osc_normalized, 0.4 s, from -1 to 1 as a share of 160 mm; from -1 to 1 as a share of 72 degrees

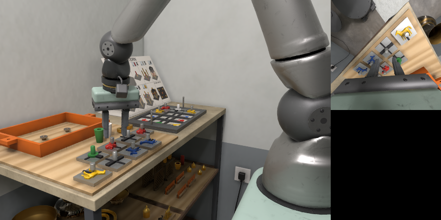R 486 28 102, 13 -10 -99, 62 79 1, 36. Base. Camera 52 559 328, 46 -86 -24, -88 -47 1

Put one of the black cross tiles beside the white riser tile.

[-0.015, 0.036, -0.107, 0.000, 0.005, 0.000, 0.34, 0.000, 0.000, 0.000]
